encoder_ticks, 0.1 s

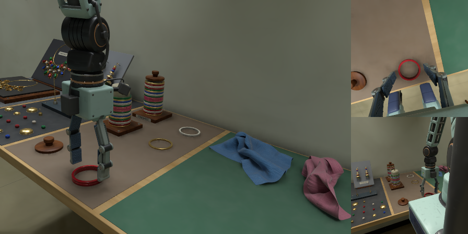R joints 28 30 16 136 -31 17 18, 347 -77 35, 0 -1 -100, -4 -100 1, 90. Torso joints 375. Base. Camera 14 -524 355, 78 53 -34, 59 -80 9
2361,2394,2226,3597,1693,2239,2256,90,375,0,0,2048

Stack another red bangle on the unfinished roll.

2343,2408,2207,3596,1683,2222,2267,90,375,0,0,2048
